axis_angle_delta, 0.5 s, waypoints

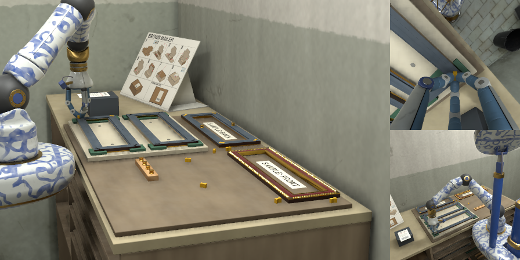R 304 434 58, 0 0 -100, -26 96 0, 3, tips 0 -10 146, 8 5 147, -7 4 146. Base. Camera 27 -1766 554, 29 92 -25, 95 -30 0

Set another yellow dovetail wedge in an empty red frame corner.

position: 0.1 0.1 -0.2; gripper: 0.0; thumb: 0.0 0.6 -0.3; index: -0.7 -0.7 -0.5; middle: 0.7 -0.4 -0.4
base: 0.0 0.0 0.0
